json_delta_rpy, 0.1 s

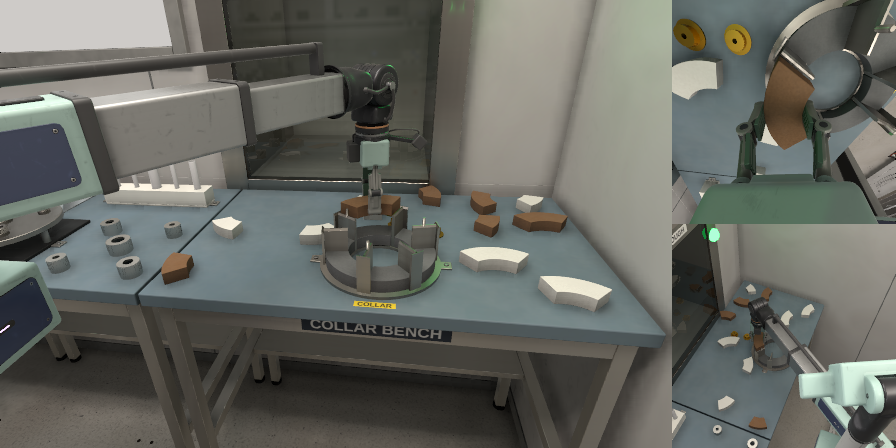R 511 625 856, 0 0 -100, 29 -96 0, 45. Base. Camera 563 -109 1174, -15 88 -45, 99 15 -4

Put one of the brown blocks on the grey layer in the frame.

{"arm": {"position": {"x": 0.3, "y": 0.1, "z": -10.0}, "grip": 0.34}}
